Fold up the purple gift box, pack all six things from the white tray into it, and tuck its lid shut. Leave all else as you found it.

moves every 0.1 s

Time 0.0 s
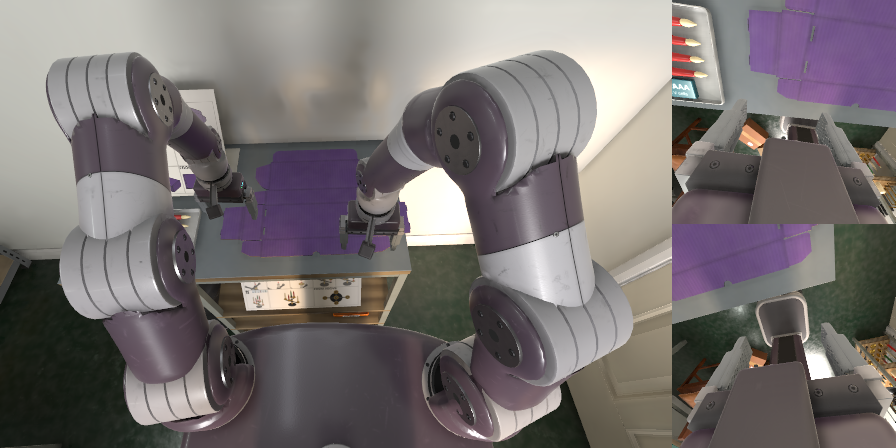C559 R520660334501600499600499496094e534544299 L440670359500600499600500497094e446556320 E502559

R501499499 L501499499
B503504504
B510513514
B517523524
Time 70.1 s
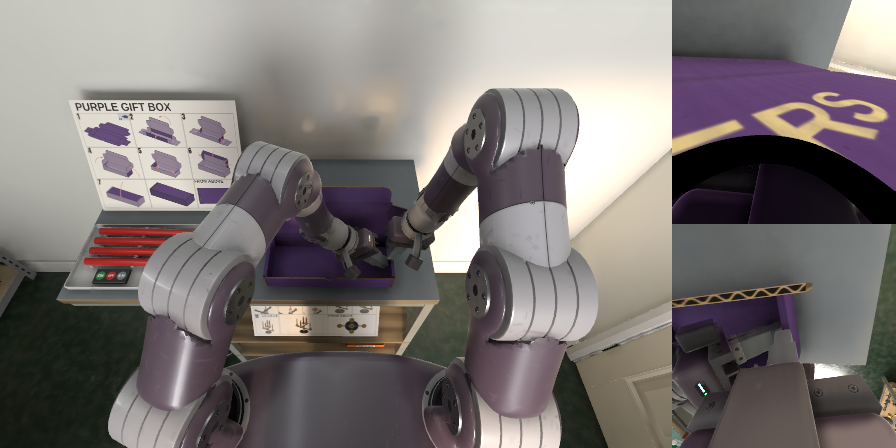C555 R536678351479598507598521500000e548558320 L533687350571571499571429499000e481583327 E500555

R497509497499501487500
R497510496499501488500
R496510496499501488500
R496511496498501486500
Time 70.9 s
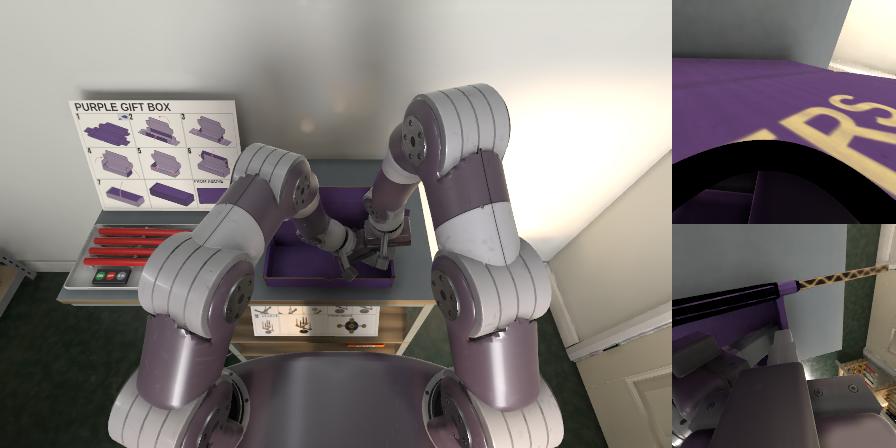C555 R535678351518598505598482499000e532558320 L532687350573569498569427499000e480584327 E500555

R500499499500500502505
hold
L500498499500500501500
R500500500501501499500
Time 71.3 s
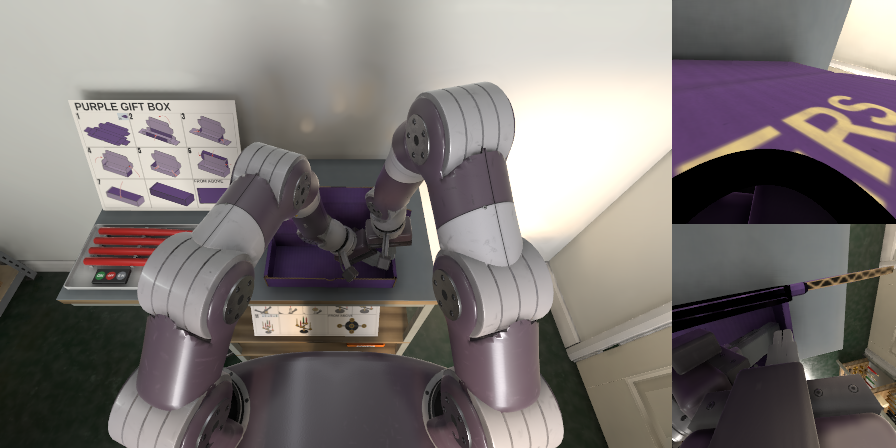C555 R535677351516599505599484499000e533557320 L532687350572569498569428499000e480583326 E500555

hold
hold
hold
R502500500500500505500 L500500500
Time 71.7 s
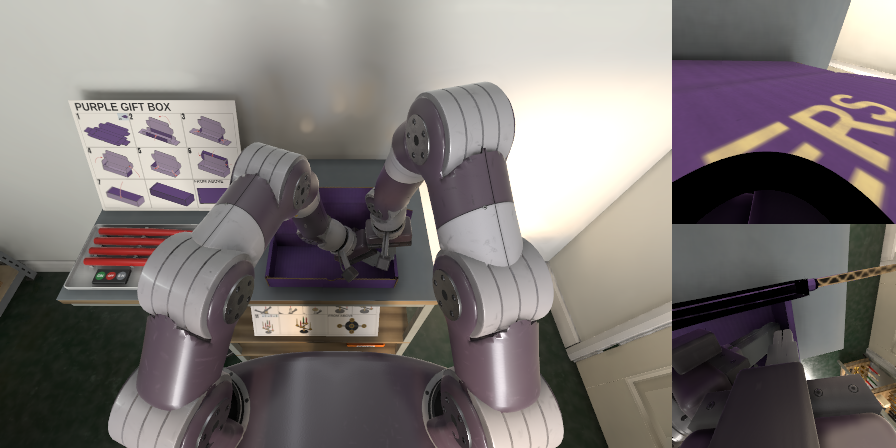C555 R535677351516599505599485498000e533557320 L532687350572569498569428499000e480583326 E500555

R503500499501500512500 L500501500500499502500
R504499500502500515500 L500502500
R504498500502500515500 L500502500500500502500
R504498500501500515500 L500502500
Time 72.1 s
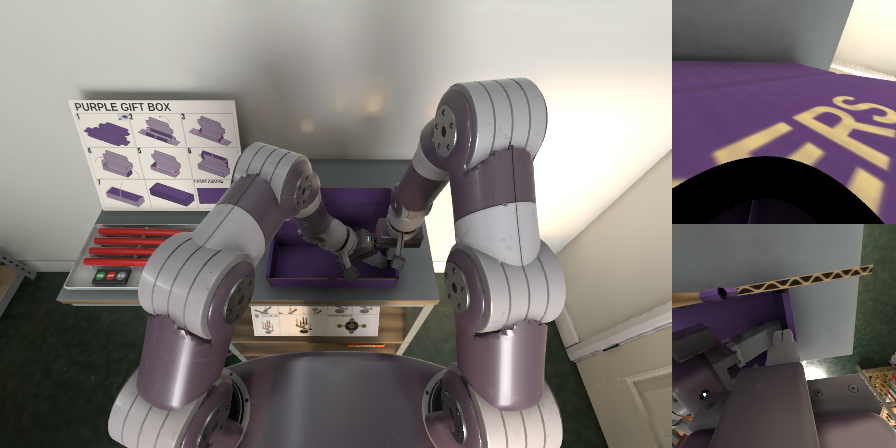C555 R536677351496600507600505498000e541556320 L532687350571571499571429499000e480583326 E500555

R504499500501499518500
R504499501501498522500 L500502499
R504499501501498523500
R504501501501498527500
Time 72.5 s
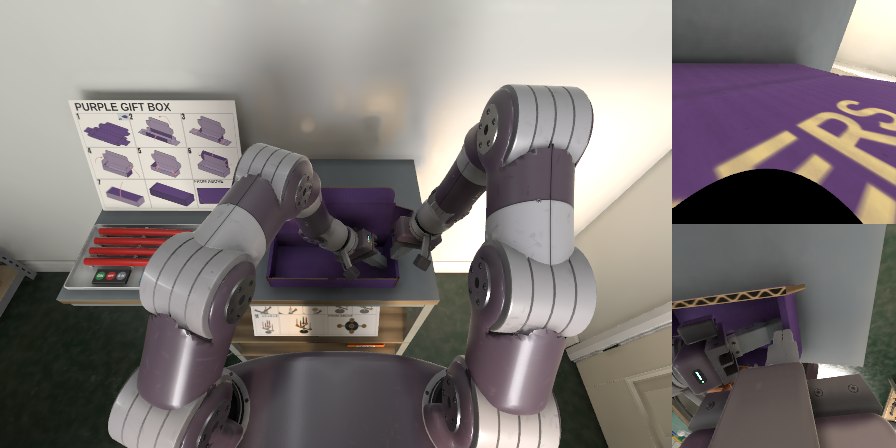C555 R538677351466594507594534500000e554559321 L532688351570571499571430499000e480584327 E500555

R503502500501498534500
R503501500502498529500
R501501500501499515500
hold
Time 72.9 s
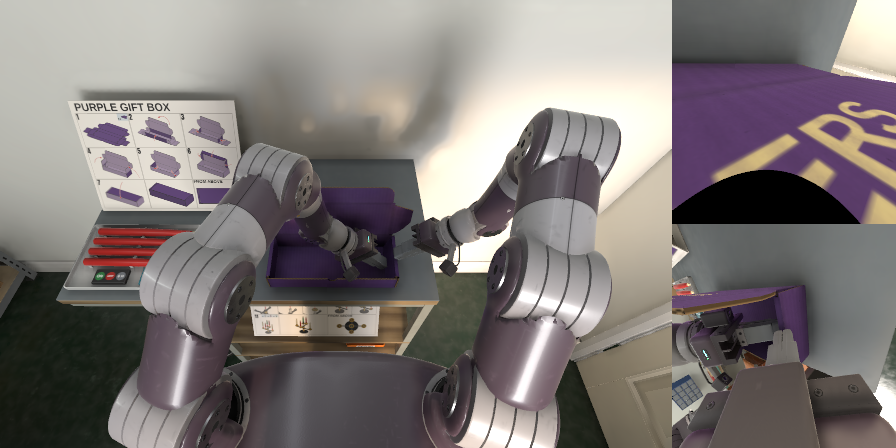C555 R538678351434575507575566502000e569569325 L532688350570571499571430499000e480584326 E500555

hold
L499500499
R499500498
R498502498501499501500
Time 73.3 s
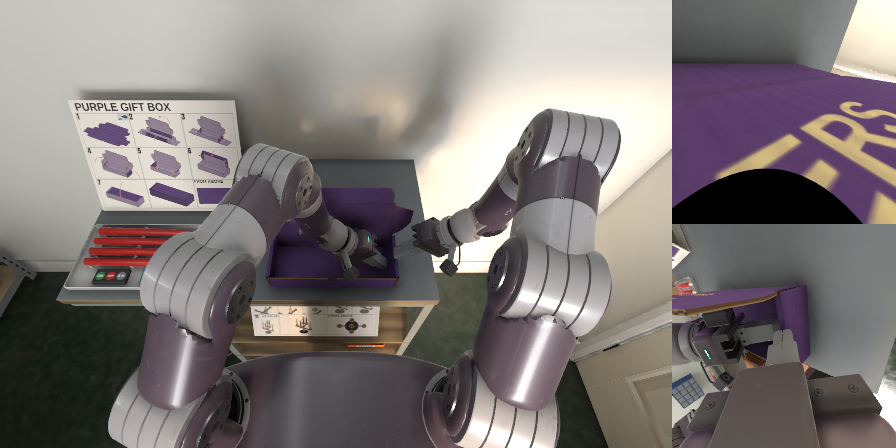C555 R539678351434575507575566502000e569569325 L532688351570571499571430499000e480584327 E500555

R495504498 L501499500
R495505499500499501500 L503498500
L506496500
R496505498 L509496500
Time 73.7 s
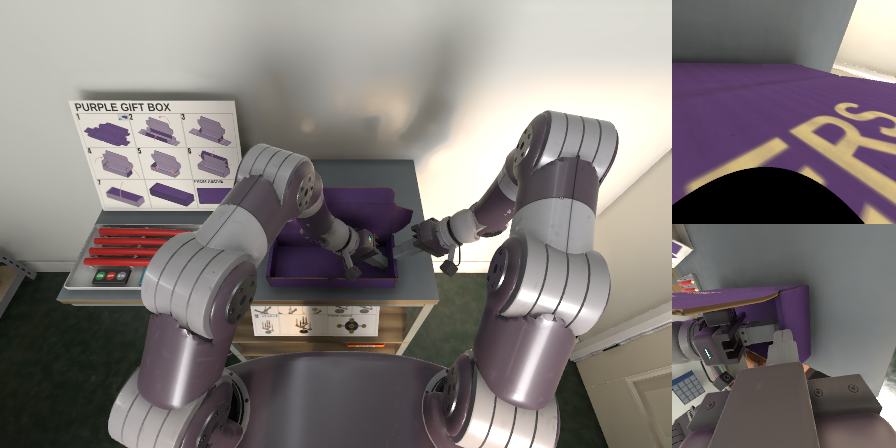C555 R538678351433574506574567504000e570570326 L533688351570572499572430499000e481584327 E500555

L510496500
L509496500
hold
hold
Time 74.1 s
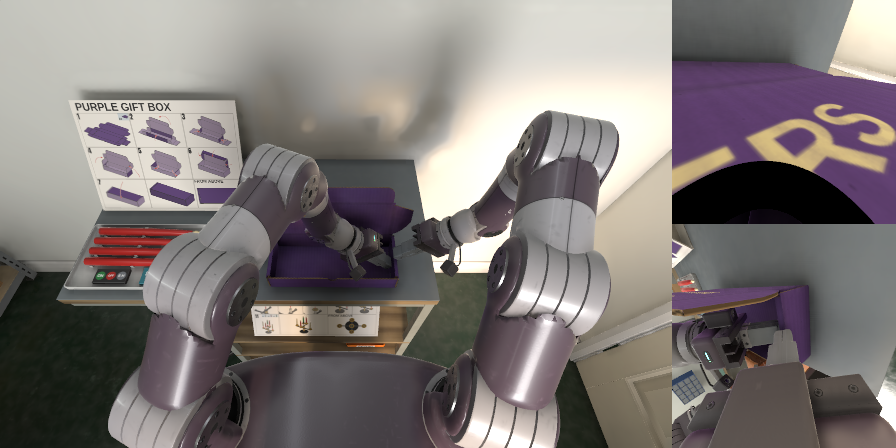C555 R539678351433574506574567504000e570570326 L535688351569572499572431499000e483583326 E500555

R494505499500501486500 L504497500
R493505499500502473500 L503498501
R493506498499502467500 L502499501
R493506497499502469500 L501499501
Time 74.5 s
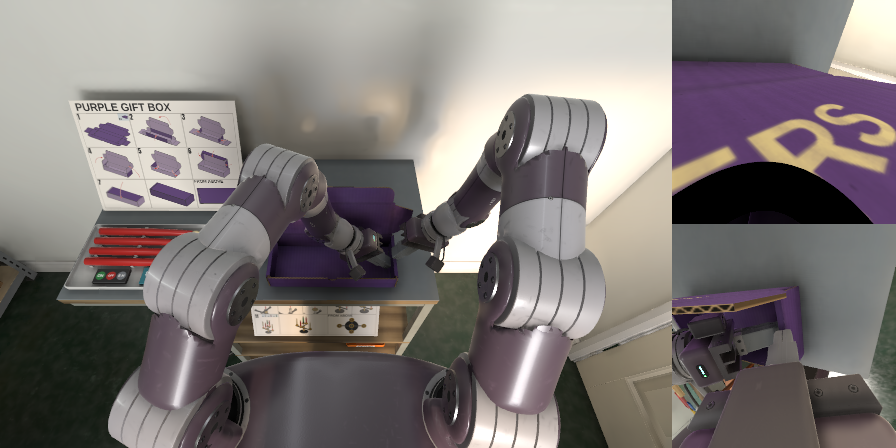C555 R538678352460591507592540502000e557561323 L535688351569572499572431499000e482584327 E500555

R494506498500502476500
R495507497500502483500 L502499501
R495507497499502487500
R495507497499502488500
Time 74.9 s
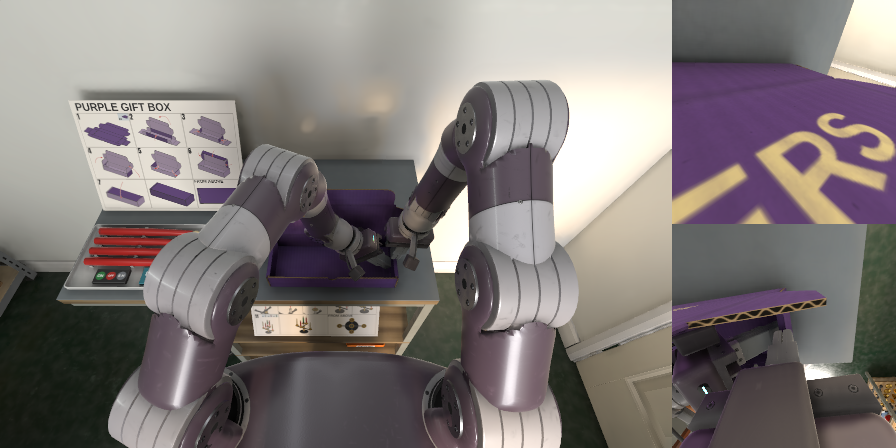C555 R538678352490599508599510500000e545557321 L535688351570572498572430499000e482584326 E500555

R494508497499501488500 L501499501
R494508497498501488500
R494508497498501487500
R495509497499502486500
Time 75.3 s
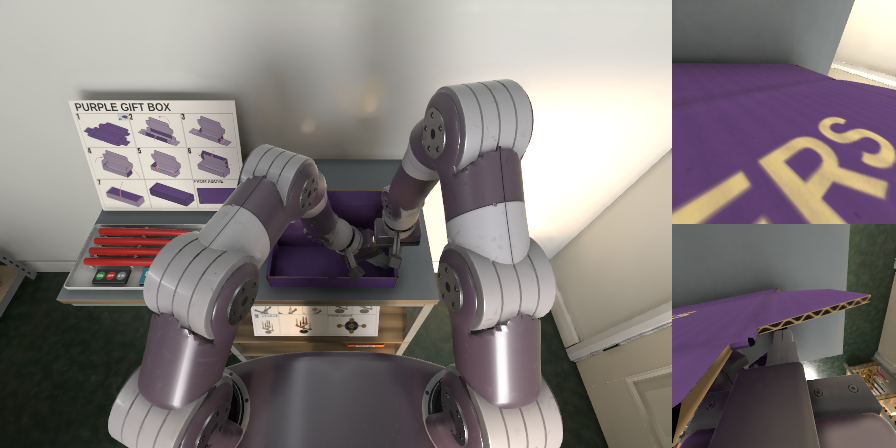C555 R537678352511599505599489499000e536557321 L534688351570572498572430499000e482584326 E500555

R497509498500502491500
R497510498501501497500 L502498500
R497510498
hold
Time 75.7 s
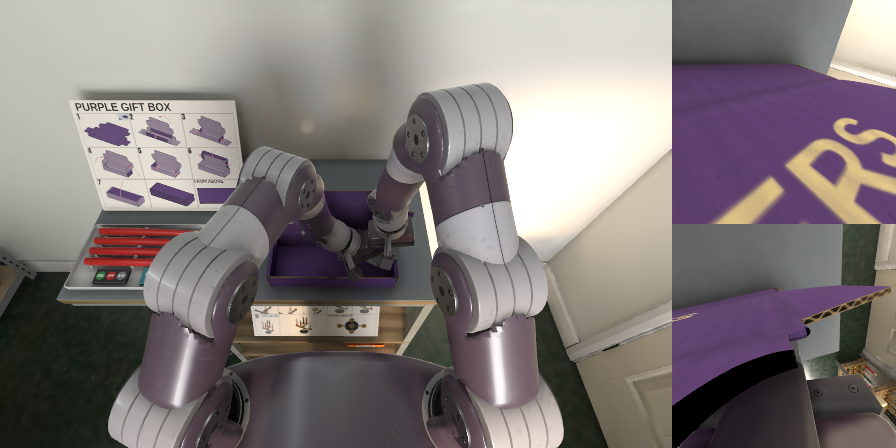C555 R537678352518598505598482498002e533558321 L534689351572569499569428499000e481586327 E500555

hold
R498501498 L479490501500499507500
R501492498500501499512 L456480501500499512500
R512480496499500502500 L444472500500500518500
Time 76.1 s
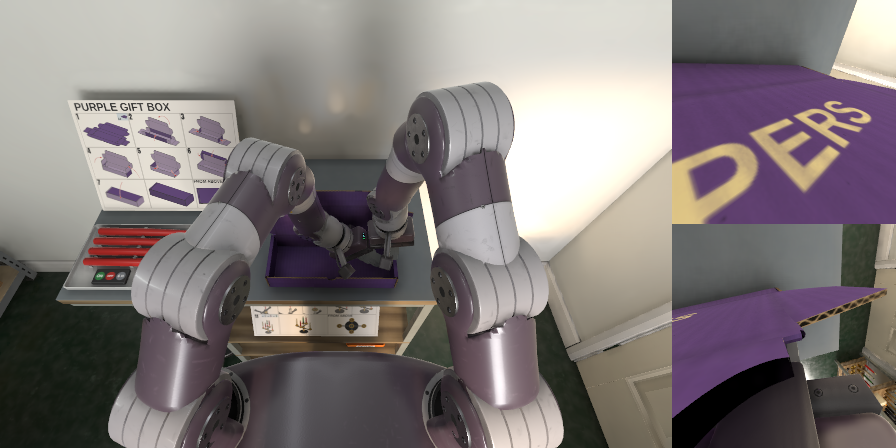C555 R537677351518598504598482498013e533557320 L526685351567574500574433499000e477579325 E500555

R525471492499500507527 L443471499500500524500
R537474489498500512500 L442474499500500528500
R540482490497499514500 L441481499501500529500
R526491495498499509500 L438488501502499529500
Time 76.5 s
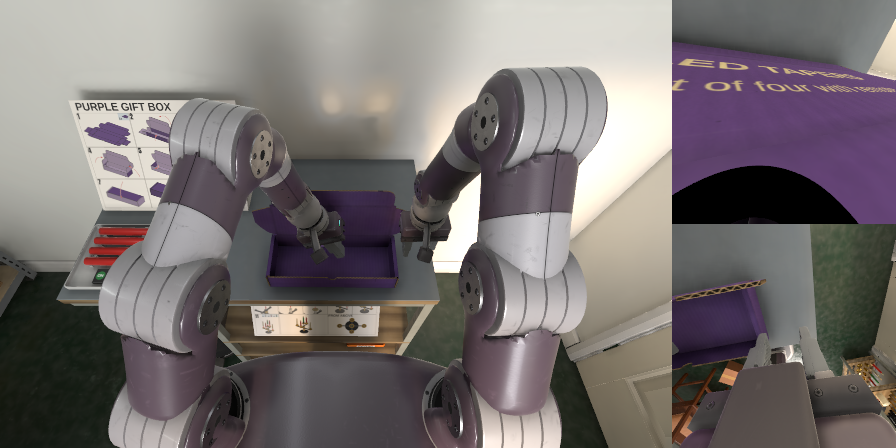C555 R551667347502600501600498499040e549549314 L501674351536593500593464499000e470560319 E500555

R508497498 L435493501502499529500
R499499499 L434496501502499529500
L436498500503499528500
R500499499500500500500 L444505501503499524500
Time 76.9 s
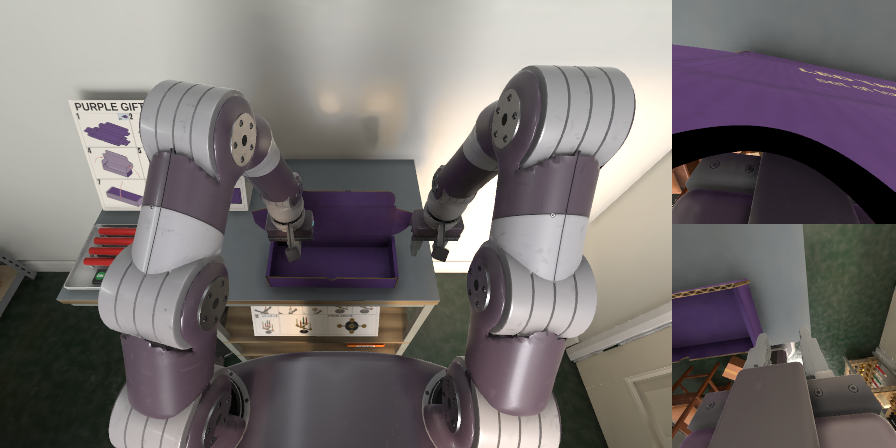C555 R553667347500600501600500499040e551548313 L474673351497600503600503500000e468555317 E500555

L456514501502500518500
L475517501501500511500
L491514500
L498507499
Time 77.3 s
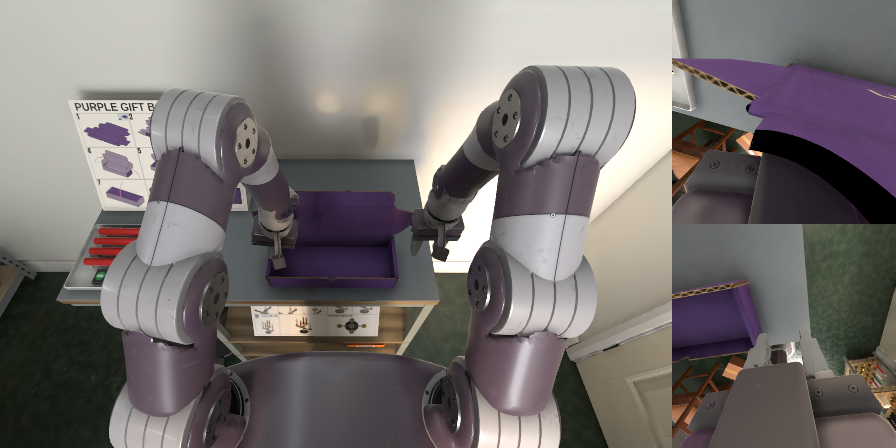C555 R553667347499600501600501499040e551548313 L463678352481598505598520500000e467559320 E500555

L499505499
hold
hold
hold
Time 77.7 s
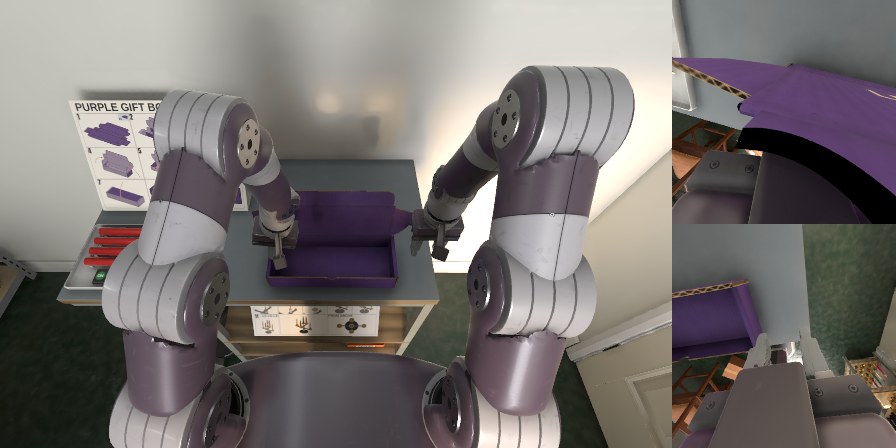C555 R553667347499600501600501499040e551548313 L463678352480598505598520500000e467560321 E500555

hold
R499499499
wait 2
L498507499
L498509499
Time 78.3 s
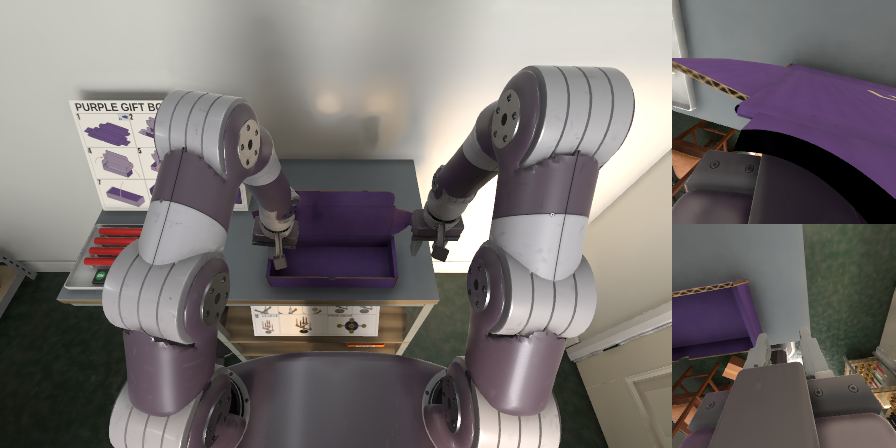C555 R553667347499600501600501499040e551548313 L462678352480598505598520500000e467560321 E500555

R499499500 L498509499
R499499500499500500500
hold
hold
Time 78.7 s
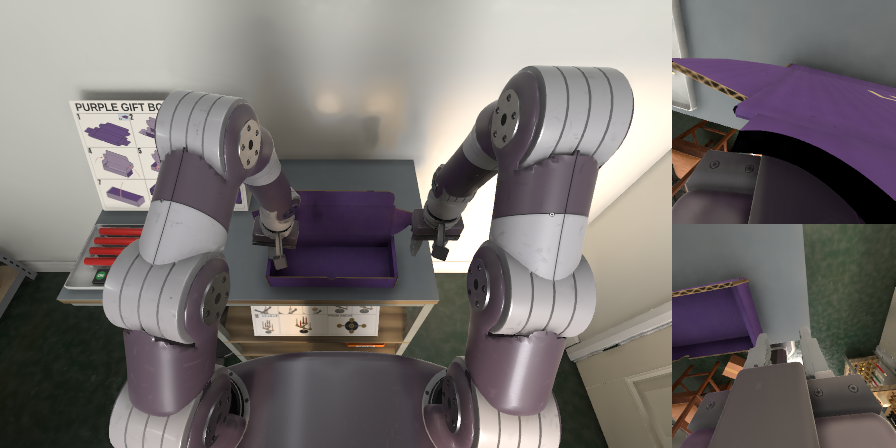C555 R553667347499600500600501499040e551548314 L462679352479598505598521500000e467560322 E500555

hold
L499499499
L496490498500501499500
L480483494499508499500
L460482488498516500510
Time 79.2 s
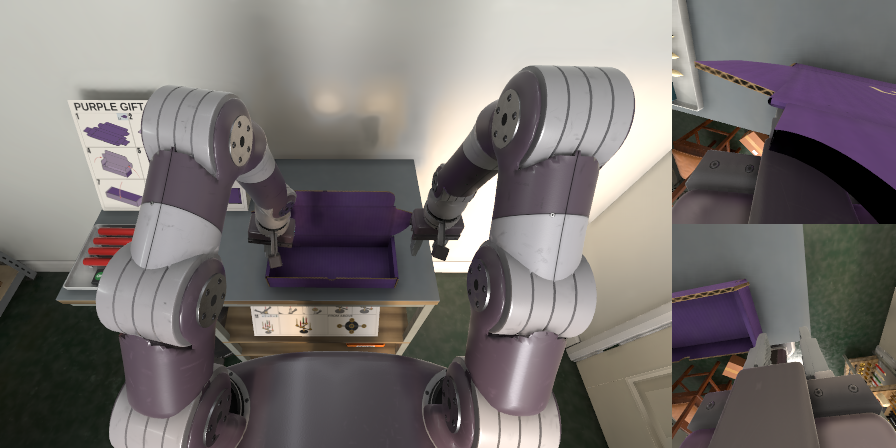C555 R553667347499600500600501499040e551548312 L459675351480598505598520495000e465556318 E500555

L445490487498522501507
L438499490497526502500
L436504495496527502500
L435505499495527502507
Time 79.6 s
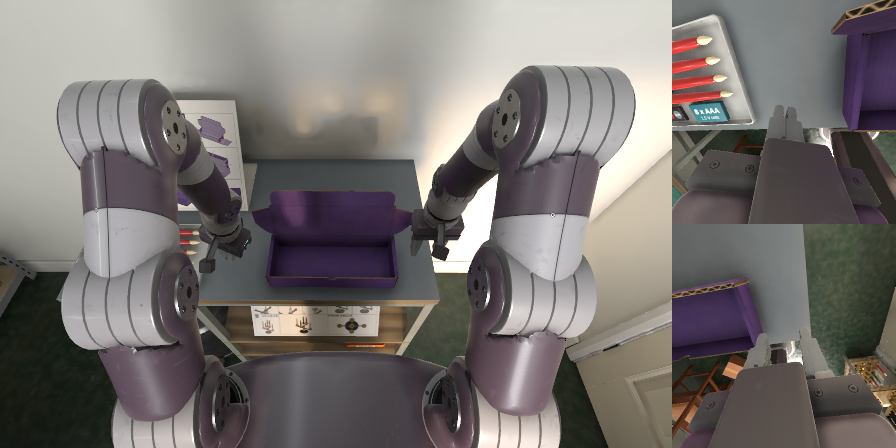C555 R553666347499600500600501499040e551548313 L435674347482598507590519460004e448554317 E500555

L435505502496528502500
L435505503496528502500
L435505504496528503500
L434505504496528503506
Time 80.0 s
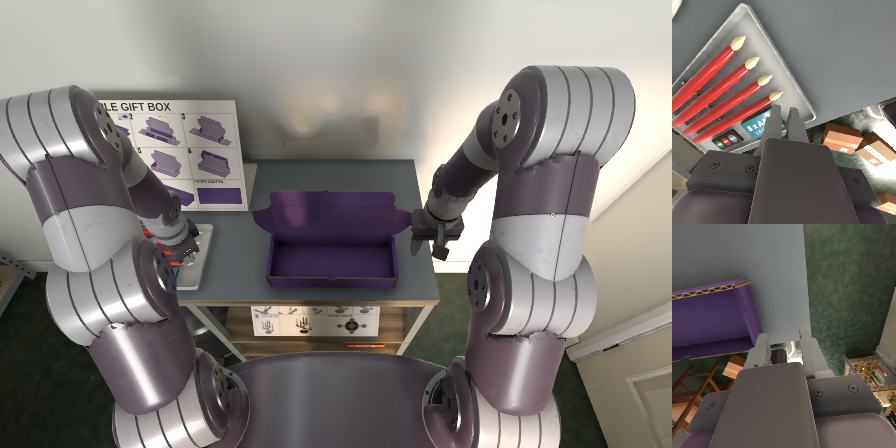C555 R553666347499600500600501499040e551548313 L408677349484598508566517426011e429557317 E500555

L434504505496528503500
L435504505496529503500
L435505504496529502500
L435505504496528502505
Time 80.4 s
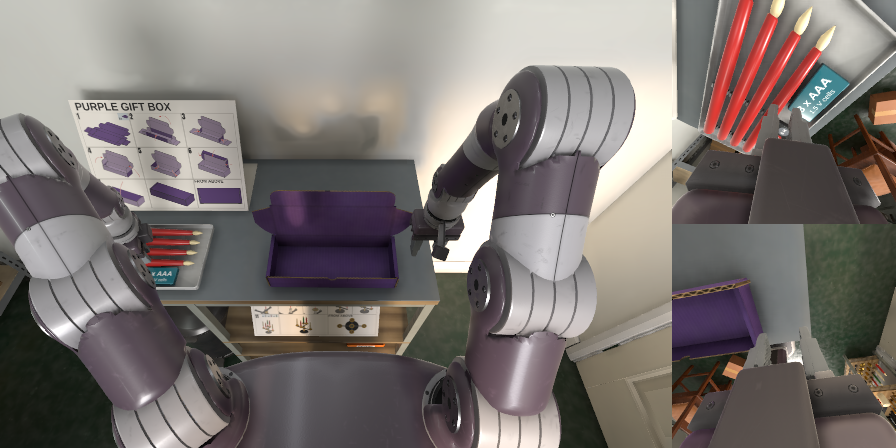C555 R553666347499600500600501499040e551548313 L381679351486599508529512405017e413566315 E500555

L436505504496527503500
L441505503497525503500
L463502501498515502500
L487500500500506501500
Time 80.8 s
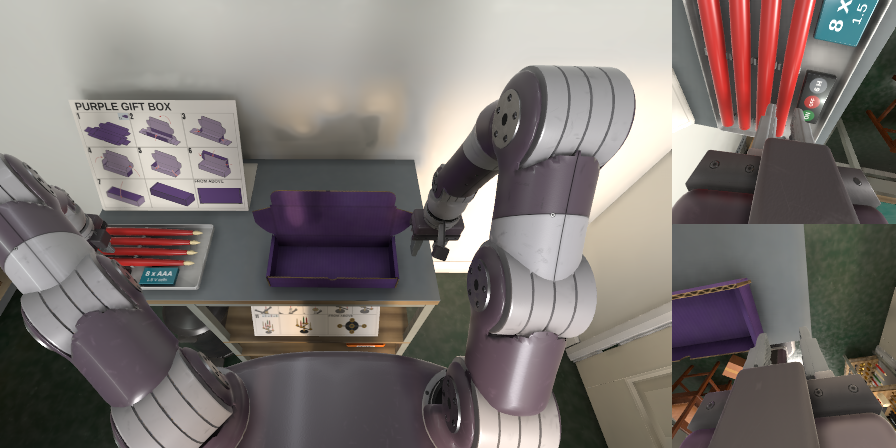C555 R553666347500600500600500499040e552548313 L358682353487599508496508400022e402577313 E500555

hold
hold
hold
hold
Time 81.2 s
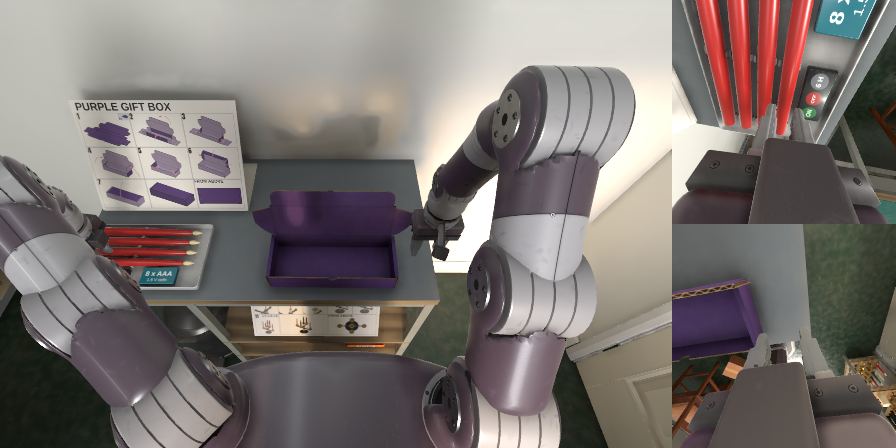C555 R553667347499600500600501499040e551548313 L358681353487599509495508400022e401577313 E500555

L502508500498498500500
L504516500496497501500
L502519500497498501500
L500516500
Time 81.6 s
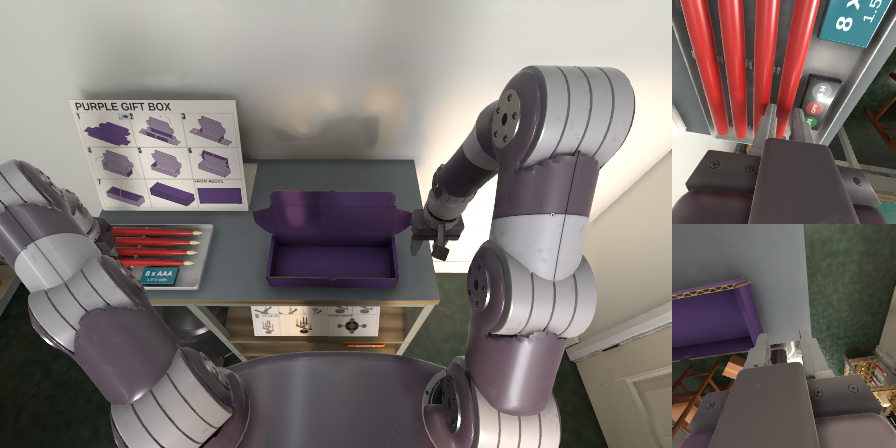C555 R553667347499600500600501499040e552548313 L358687353486599505498504400022e401582316 E500555

L500510499
L500506499500500500488
hold
hold
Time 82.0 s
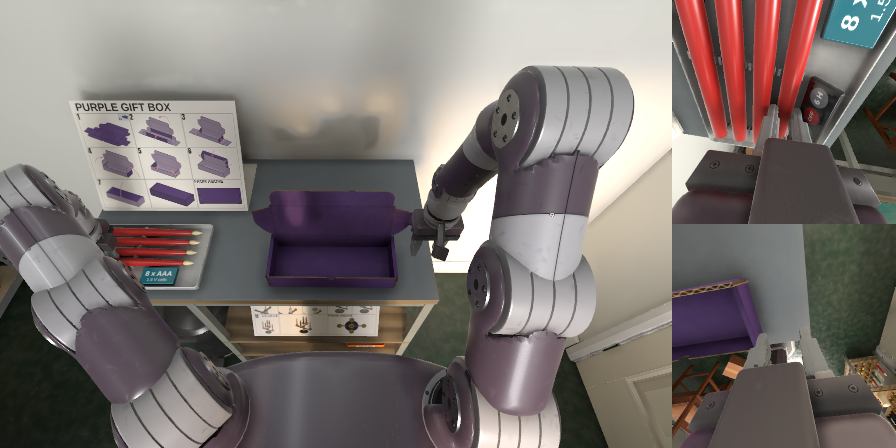C555 R553667347499600500600501499040e551548314 L357688354486599504498504400017e400584317 E500555

hold
L501504498
L505489498
L511472497
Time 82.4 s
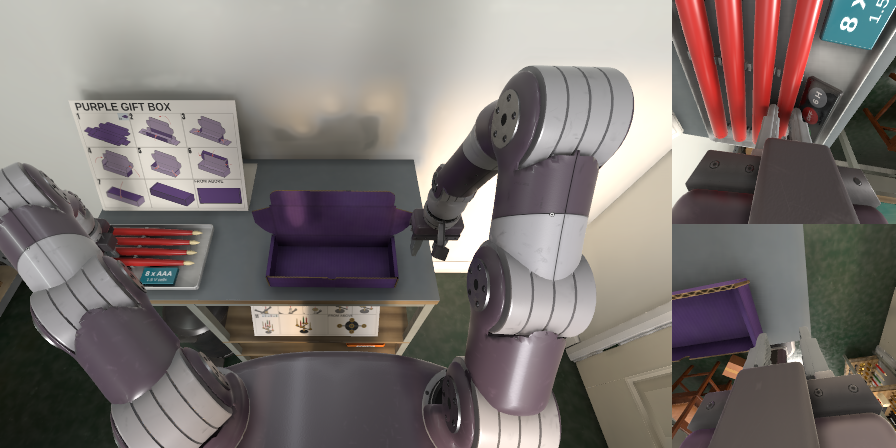C555 R553667347500600500600500499040e552548313 L359687353486599504498504400017e401582316 E500555

L527463496
L546467494
L557475495
L560481496
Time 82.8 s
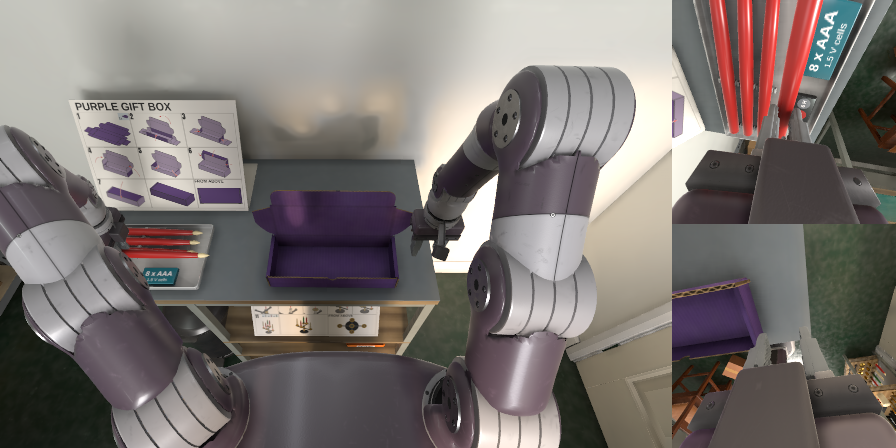C555 R553666347499600500600501499040e551548313 L375674352485599505498505400017e412565314 E500555

L562487497
L563491497
L564494497
L564497498
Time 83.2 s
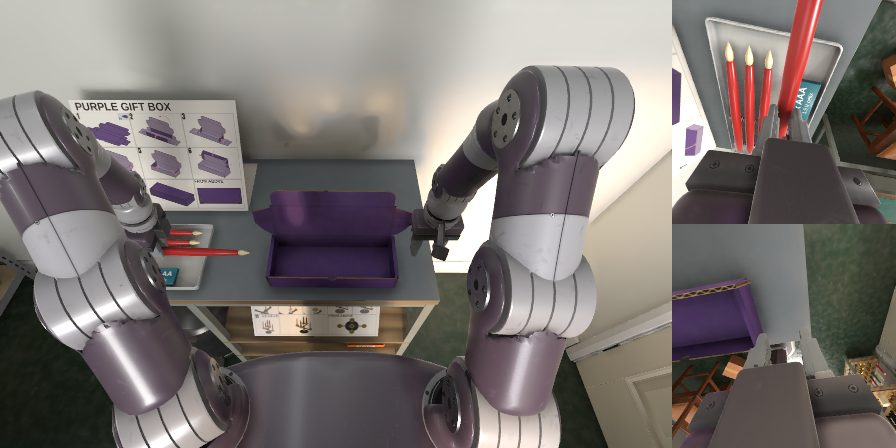C555 R553666347500600500600500499040e551548313 L401670351485599504498504400017e427556314 E500555

L565499498
L564499498
L564499498499499498500
L564500498
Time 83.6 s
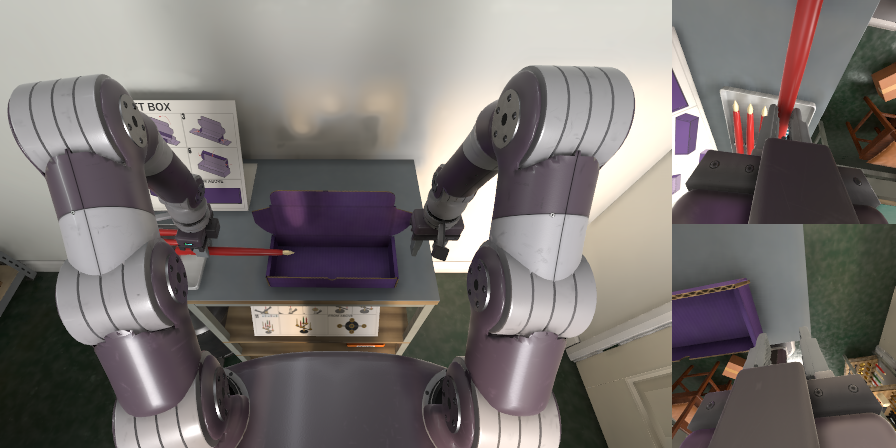C555 R553667347500600500600500499040e551548313 L427670350485599504499503400017e443553316 E500555

L564500498501500499500
L564499498502500499500
L564499501506500498500
Re500500500 L564499504510500498500e539498497
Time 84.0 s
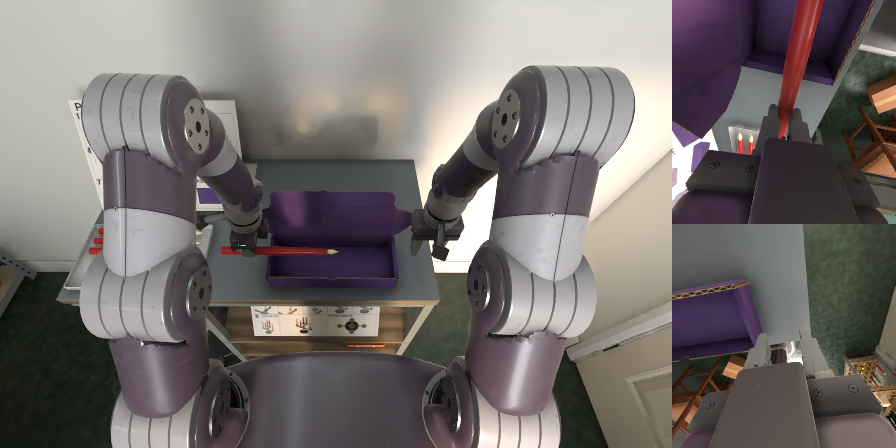C555 R553667347499600500600501499040e551548313 L453670350485599508499508400017e459552316 E500555

L563500505512501499500
L559500504513501499500
L539499502509500498500
hold
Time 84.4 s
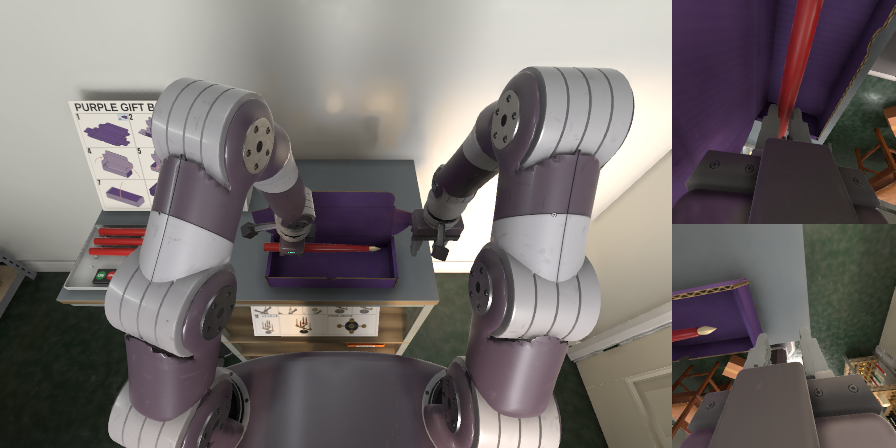C555 R553667347499600500600501499040e551548313 L475670353485596524499524403017e473552313 E500555

L501500499
hold
L501501500
L509512502
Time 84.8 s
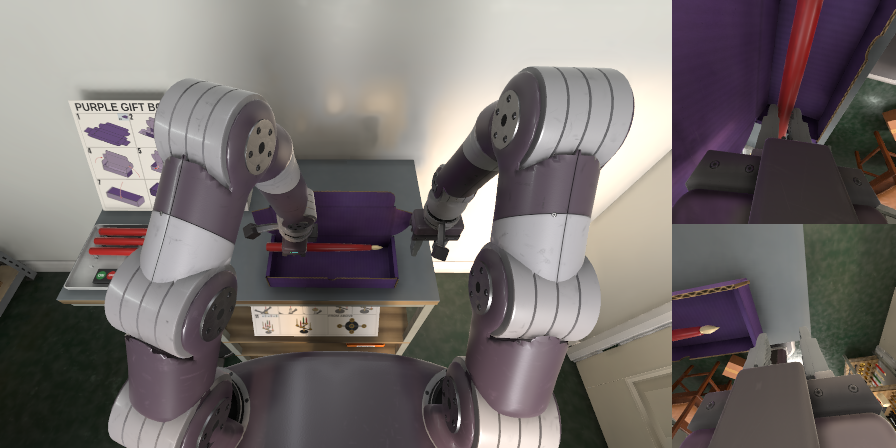C555 R553667347499600500600501499040e551549313 L476671353486596524499524403017e474552313 E500555

L516525505
L512533508
L505536508
L500530505
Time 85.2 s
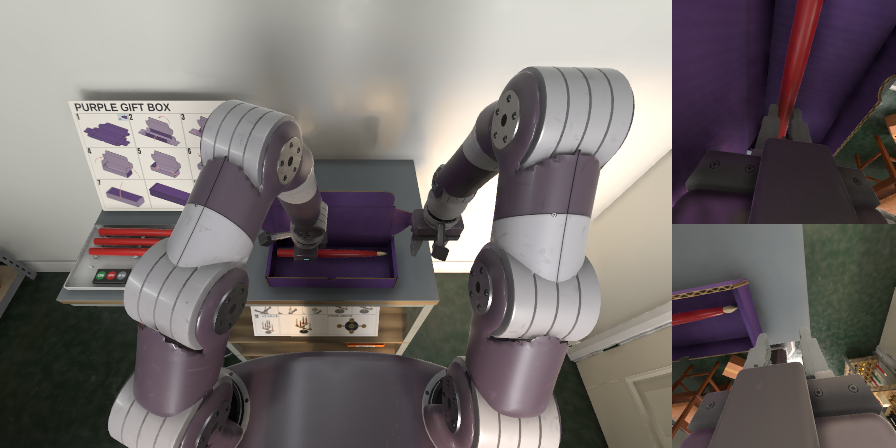C555 R553667347499600500600501499040e551548313 L480684356486596523499523403017e479564320 E500555

L499522501501501500510
L500511500501501500506
L500500498500500500500
L499483494497500500500
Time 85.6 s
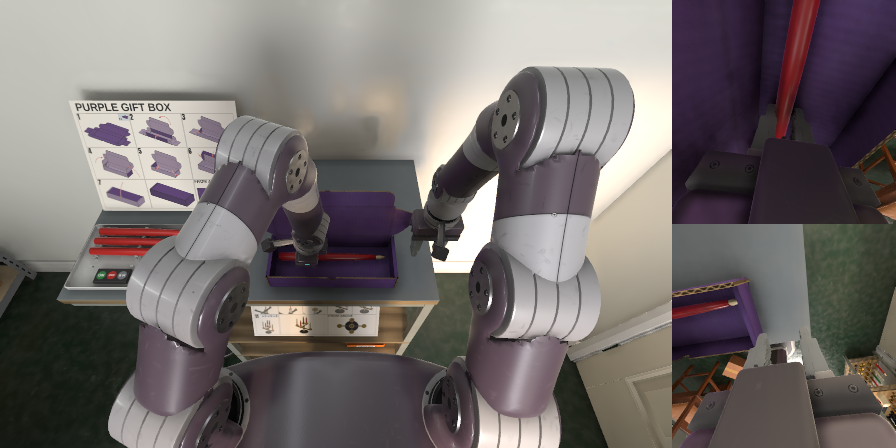C555 R553667347499600500600501499040e551548313 L481690357486596524498524403023e480569322 E500555

L497467488493500500500
L492464483489500500500
L489471479486500500500
L485476479485500500500
